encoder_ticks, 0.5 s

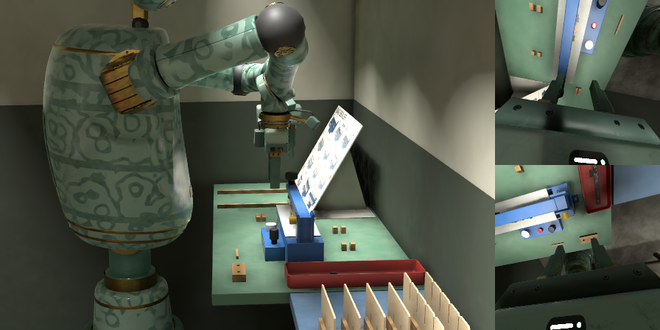R joints 118 22 -120 123 -101 72 -107, 337 -79 1033, -2 0 -100, 0 -100 0, 50. L joints 77 44 -74 125 126 -125 32, 371 165 1047, 0 0 -100, -100 0 0, 50. Torso joints 392. Base. Camera 209 -1718 1425, 4 98 -21, 100 -5 -1
3385,2302,685,3453,901,2871,830,50,2930,2547,1209,3468,3478,626,2412,50,392,0,0,2048

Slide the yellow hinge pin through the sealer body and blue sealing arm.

3400,2313,693,3466,916,2884,822,50,2931,2546,1207,3466,3482,625,2413,50,392,0,0,2048
